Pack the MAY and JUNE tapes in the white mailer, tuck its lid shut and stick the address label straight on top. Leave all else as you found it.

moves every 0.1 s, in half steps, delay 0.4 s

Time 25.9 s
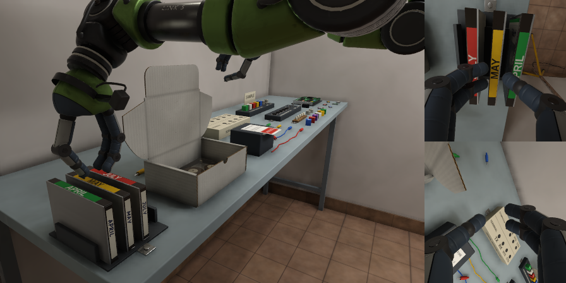C518 R506515467440569539462432562024t500479646i512520647m488520647e601489409 L446548357500600500444499417018t500518645i512483647m488484647e528485324

L502514496
Lt500498500i500504500m500505500
L503510498t500491496i500506498m500507497
Lt500480490i500514494m500515493
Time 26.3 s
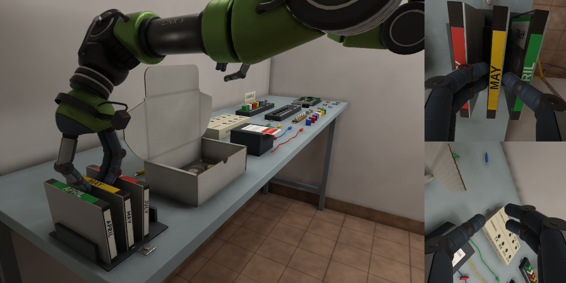C518 R506515467440569539462432562024t500479646i512520647m488520647e601489409 L446554357500600500444499417017t500518645i512484646m488484647e527484325

Lt500472484i500519490m500521489
L503504498
L504490500i500520491m500521490
L507468500
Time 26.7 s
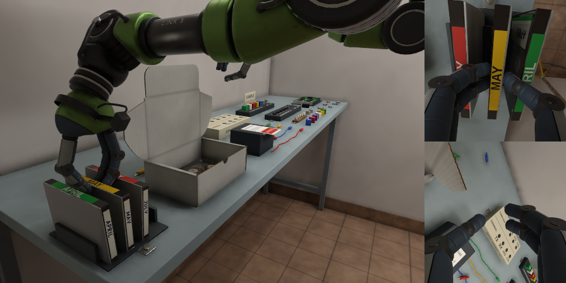C518 R506515467440569539462432562024t500479646i512520647m488520647e601489409 L446554357499600500444500417012t500516646i512487647m488487647e527484325

L506438498t500474487i500521491
L511406495
L519384488
L528372485500502500500
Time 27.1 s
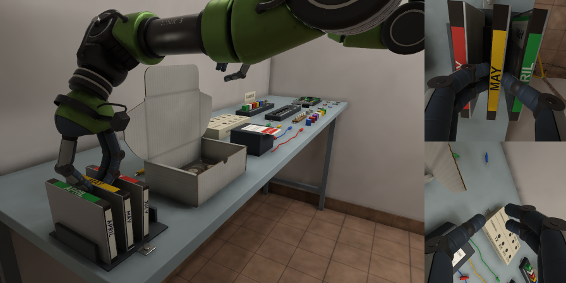C518 R505516467440569539462432562024t500479646i512520647m488520647e601489409 L446554357500600501444500417010t500514644i512487646m488487646e527484325

L534370486500504500500
L547388503500516504500
L566422530502534511500
L583460554502550518500
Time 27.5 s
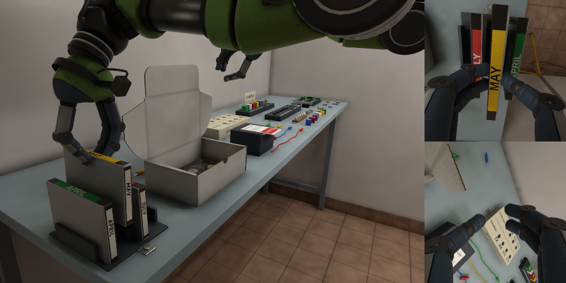C518 R505515467440569539462432562024t500479646i512520647m488520647e601489409 L447539357499600500444500417010t500514644i512486646m488487647e529485323

L590484568503560519500t500475487i500522490m500523489
L593496574504564521500
L592500575504564521500
L590506576505564523500
